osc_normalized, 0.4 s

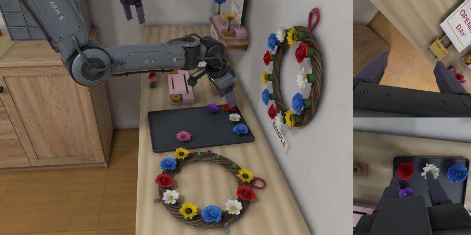R 570 -206 82, 39 -2 -92, -5 -100 0, 57. L 445 405 176, 14 -7 -99, 27 -96 11, 94. Base. Camera 74 -872 644, 33 71 -62, 91 -41 0

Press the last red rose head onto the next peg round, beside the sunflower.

[0.149, 0.086, -0.101, -0.006, -0.001, 0.049, -0.21, 0.000, 0.000, 0.000, 0.000, 0.000, 0.000, -1.00, 0.000, 0.000, 0.000]
